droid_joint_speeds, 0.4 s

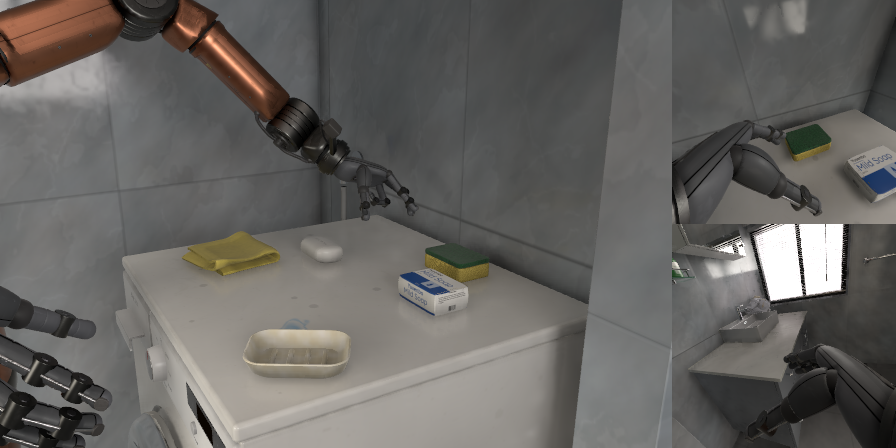R joints -24 36 -27 143 5 -61 66, 490 -135 184, 65 56 -51, 64 -77 -2, 81, tips 13 -10 103, 18 89 104, 3 90 105, -11 90 102. L joints 55 45 9 79 78 19 -66, 537 554 100, 48 -45 -75, -66 -75 3, 81, tips 13 8 104, 20 -87 105, 5 -88 105, -9 -34 55. Torso joints 173. Camera 731 -412 368, -27 92 -28, 96 28 -1

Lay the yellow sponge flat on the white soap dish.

[0.00, 0.00, 0.00, 0.00, 0.01, 0.00, 0.00, 0.00, 0.000, 0.000, 0.000, 0.000, 0.000, 0.000, 0.000, 0.000, 0.000, 0.000, 0.000, 0.000, -0.83, 0.59, -1.01, -1.08, -0.82, -0.05, 1.21, 0.00, 0.000, 0.000, 0.000, 0.000, 0.000, 0.000, 0.000, 0.000, 0.000, 0.000, 0.000, 0.000, 0.000]
